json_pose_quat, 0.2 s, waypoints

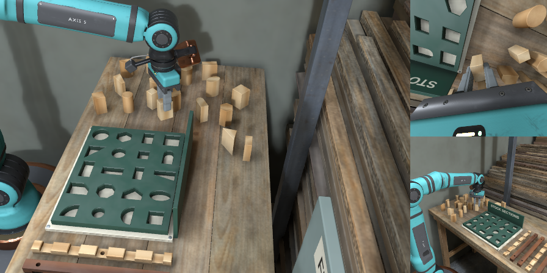R 580 57 88, 0 0 -100, -50 87 0, 24. Camera 695 -863 791, 0 75 -67, 100 3 4
{"arm": {"position": [0.580, 0.057, 0.088], "rotation": [0.002, -0.257, 0.966, 0.000], "gripper": 0.024}}

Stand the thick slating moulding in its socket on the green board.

{"arm": {"position": [0.568, 0.031, 0.093], "rotation": [0.001, -0.405, 0.914, 0.000], "gripper": 0.000}}
